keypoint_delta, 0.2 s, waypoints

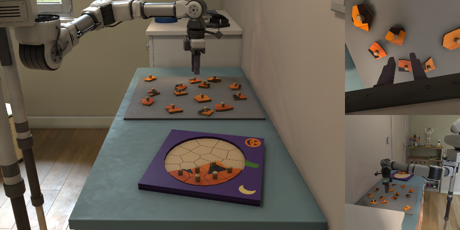R 83 368 1336, 0 100 0, 14 0 -99, 32. Base. Camera 1229, 0 38 92, 100 1 0

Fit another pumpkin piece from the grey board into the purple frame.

R500509546503500502496500501 B500500500
